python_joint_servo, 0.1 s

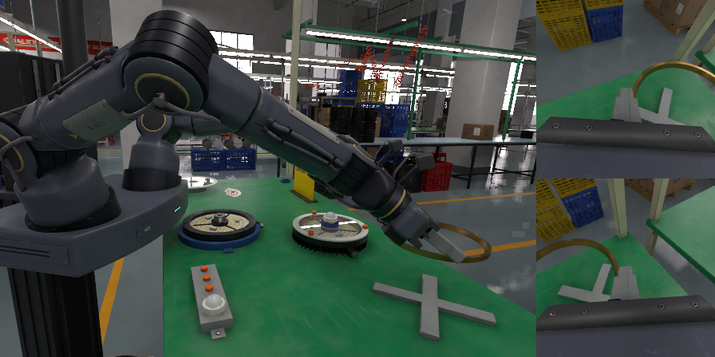R joints 11 66 30 70 58 -33 85, 776 -142 159, 82 -2 -58, -1 -100 1, 0. L joints 10 78 50 65 50 -49 78, 777 58 160, 82 2 -57, 2 -100 -1, 0. Torso joints 574. Base. Camera 549 -656 385, -17 96 -22, 98 18 3
right.servo_j([0.189, 1.157, 0.530, 1.223, 1.009, -0.585, 1.491])
right.gripper.move(0.000)
left.servo_j([0.173, 1.364, 0.868, 1.131, 0.868, -0.847, 1.359])
left.gripper.move(0.000)
torso.move(0.574)
base.move(0.000, 0.000, 0.000)

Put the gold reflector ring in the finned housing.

right.servo_j([0.187, 1.156, 0.537, 1.230, 1.006, -0.576, 1.497])
left.servo_j([0.173, 1.363, 0.874, 1.141, 0.868, -0.836, 1.361])
base.move(-0.024, 0.010, 0.014)
